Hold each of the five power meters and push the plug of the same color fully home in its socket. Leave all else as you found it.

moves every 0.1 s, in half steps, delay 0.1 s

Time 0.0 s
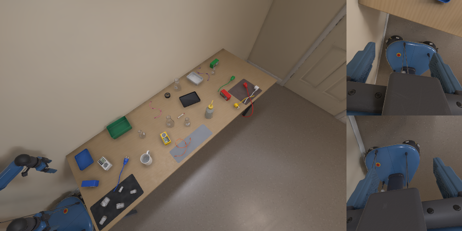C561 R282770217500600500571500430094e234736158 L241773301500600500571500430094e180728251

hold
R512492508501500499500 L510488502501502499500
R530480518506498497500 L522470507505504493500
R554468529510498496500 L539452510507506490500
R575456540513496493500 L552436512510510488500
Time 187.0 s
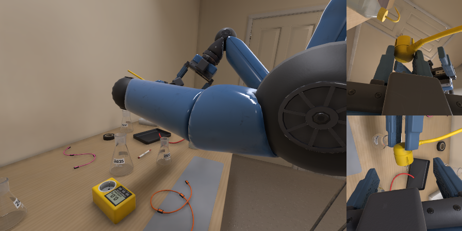C513 R512509390442582498422445529094e593513354 L504516385550514585481406527034e530504277

R491512484508494500500 L490504476492500509500
R479526467516488497500 L478510450485498519500
R468540449525482494500 L465514427477496526500
R458548438531478492500 L458516411472496532500
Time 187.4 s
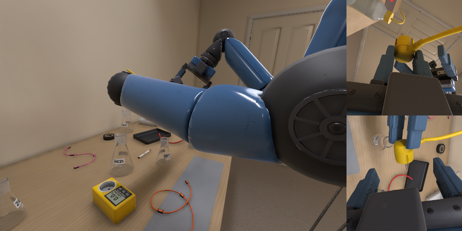C513 R508513386444583501419444520094e594514350 L501518378547526584490407534034e531507272

R454552433534476494500 L453518403471498534500
R455554434534474494500 L452518404469498535500
R455554436534474494500 L452516404469496535500
R455554436532474494500 L451518402469496535500
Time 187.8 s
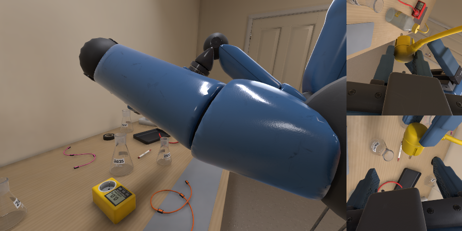C513 R498525371447584512415448490094e596514346 L490522356534555576512417554034e533509265

R455552434532474494500 L451518402469496535500
R455552434534476494500 L450516400467496535500
R455552434534476494500 L450514400467498535500
R453552435532474494500 L448514401469498535500
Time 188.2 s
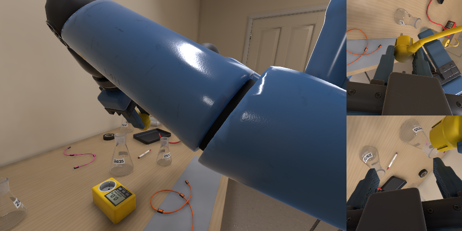C513 R488537357449582524417459462094e593514343 L479526335514578561530438572034e534510261

R453552435532474494500 L448514399469496535500
R453550435534474494500 L448512399468496537500
R453550435534474494500 L448510399468496537500
R455550434532476494500 L450510400469496535500
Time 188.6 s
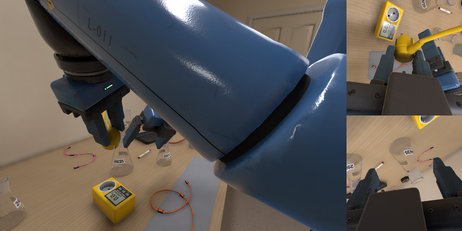C513 R477548343447578534425477438094e584512338 L467528313489590542541466585034e538512256

R458546440529478493500 L453508408470496532500
R461540447525480494500 L458508417473498529500
R469532459520484496500 L467506435480498523500
R478522471514488498500 L476502455484498517500
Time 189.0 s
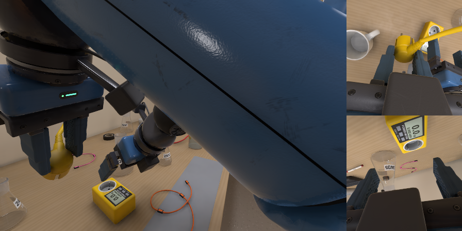C513 R468558330445572542436496423094e574509332 L457530293468592523543493590034e542513253

R490510486 L487500477
R499502496502498499500 L498500494497500503500
hold
hold
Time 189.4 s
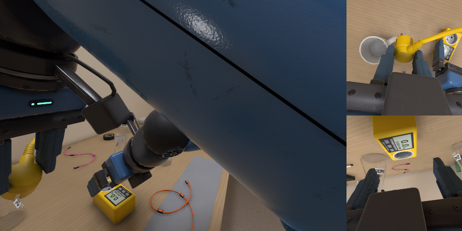C513 R466560328444570543439500421094e573508331 L455531289462591518543500590034e543513252

hold
hold
R499514503498500501496
R497530505
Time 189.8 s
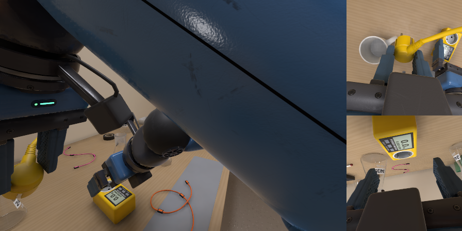C513 R465561328444571543439500421094e572508331 L455531289462591518543500590034e543513252

R494544508
R492552509
R494554508
R494546506
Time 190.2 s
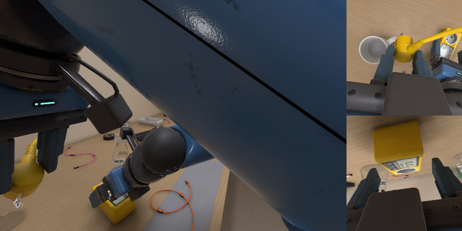C513 R464572330444571543439500421090e569506330 L455531289462591518543500590034e543513252

R497534503
R498522501
hold
hold
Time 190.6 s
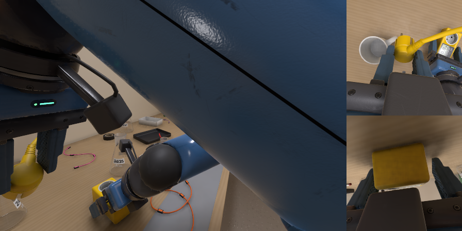C513 R463578330444571543439499421090e566505329 L455531289462591518543500590034e543513252

hold
hold
R500500500499500498460
R500500500500500500460
R500500500500500500460
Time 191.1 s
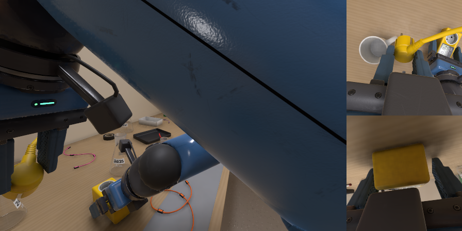C513 R463578330444571543439499421084e566505329 L455531289462591518543500590034e543513252

R502500499500500500460
R500498500500500500460
R500498500500500500490
R500498500500500500490
R500498500500500500490
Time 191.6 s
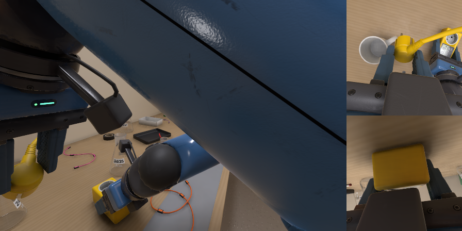C513 R463578330444571542439500421064e566505329 L455531289462591518543500590034e543513252

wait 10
L502504512502492493500
L502510527502482485500
L502516541502472479500
L503520551502466474500
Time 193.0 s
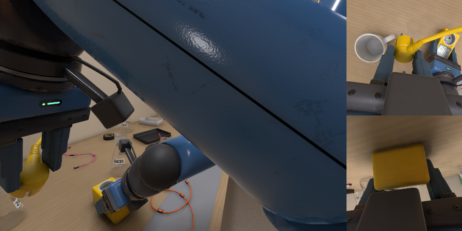C513 R463578330444571543439500421064e566504329 L455532293467593515534497594034e538512256

L504520555504462472500
L506518555503462470500
L506518555503464470500
L506520555504464472500
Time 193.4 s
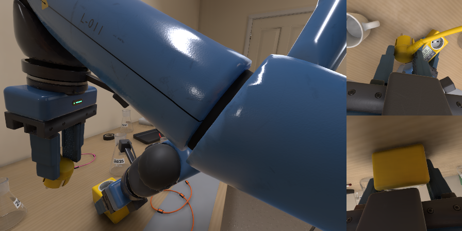C513 R463578330444571543439500421064e566504329 L456537305486599509505491599034e528508264

L504520555504462472500
L505518557503462470500
L505516557504462472500
L505516557504462472500
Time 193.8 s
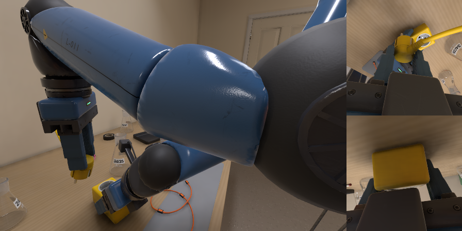C513 R463578330444571543439500421064e566504329 L457542318506599510474492596034e519501272

L505518557504464472500
L504522555504464472500
L504534547504468478500
L502544535504476484500
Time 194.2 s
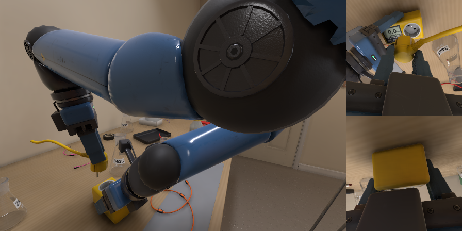C513 R463578330444571543439500421064e566504329 L458547330524596515447499585034e511494278

L501542518503488491500
L500532506
L500516500
hold
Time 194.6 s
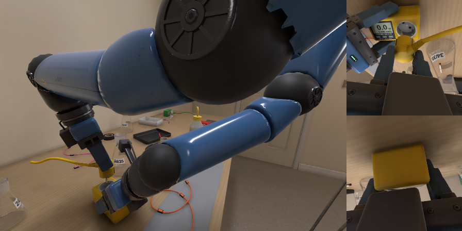C513 R463578330444571543439500421064e566504329 L458555334528594519441502581034e509492279

hold
hold
hold
L499506498496506501500
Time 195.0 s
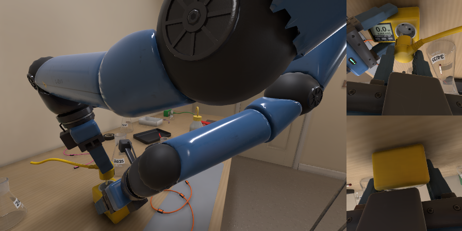C513 R463578330444571542439500421064e566504329 L459556334528594519441501581034e509492279

L499514498495512504500
L500518500
L500520500
L500520500
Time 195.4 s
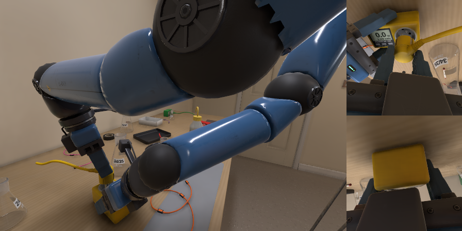C513 R463578330444571542439500421064e566504329 L458560333527595515445503584034e508491281

L500518500
L502516499
L502514499
L500512500
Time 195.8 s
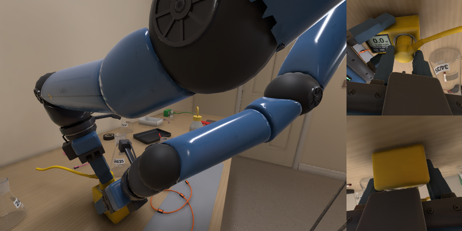C513 R463578330444571543439500421064e565504329 L458563333527595515445502583034e507490281

L500514500
hold
L502514499
hold
hold
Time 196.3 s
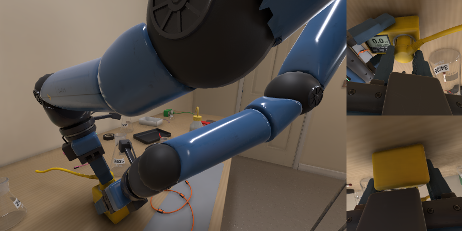C513 R463578330444571543439500421064e565504329 L458563333528595516445503583034e507489281

L502504499
L502494499
L500476500
L500462500
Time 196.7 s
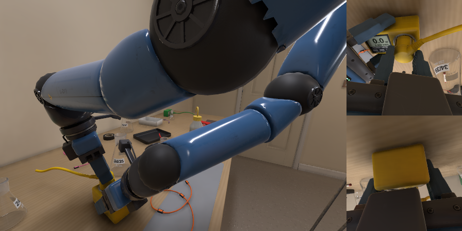C513 R463578330444571543439500421064e566505329 L458561333527595515445502584034e508491281

L502466499
L502478499
L501488502
R500498500
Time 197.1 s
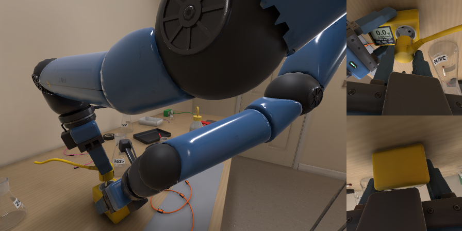C513 R463578330444571543439500421064e566504329 L458556333527595515445502584034e508491280

hold
hold
hold
L501504497501500502500
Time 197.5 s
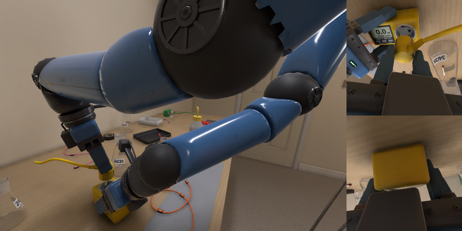C513 R463578330444571542439500421064e566505329 L458556334527595515445502584034e508491280

L501510497501498504500
L501516497
L502520499
L502520499
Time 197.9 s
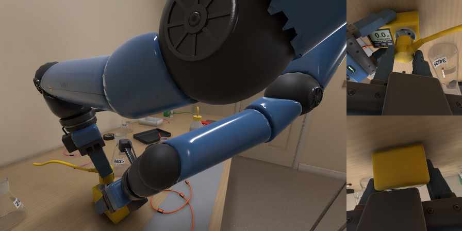C513 R463578330444571543439500421064e566505329 L458559333526595516444501583034e509492280

L500518500501500502500
L500516500
L502514499
L502512499
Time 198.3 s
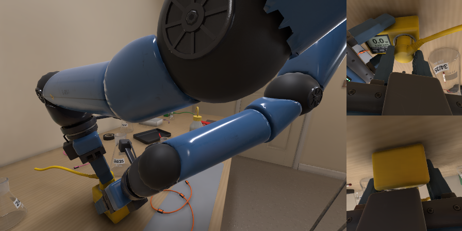C513 R463578330444571542439500421064e566504329 L459563333525595516444501583034e509492280

L499512498
L499510498
hold
hold
L500516500
